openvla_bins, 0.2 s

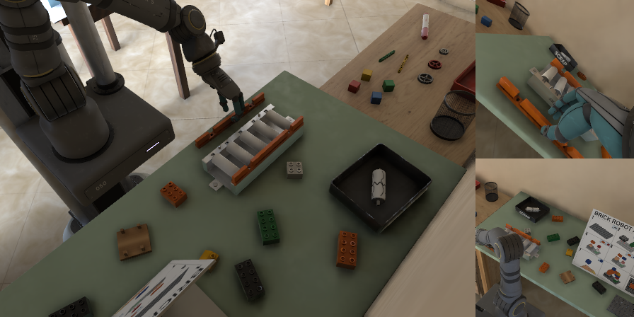R -16 -110 864, 4 60 80, 69 56 -46, 22, tips 13 22 105, 18 56 105, 3 57 106. Base. Camera 658, -5 -60 -80

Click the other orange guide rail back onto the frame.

128 132 133 128 128 128 68 128 128 128 128 128 128 128 128 128 128 128 128
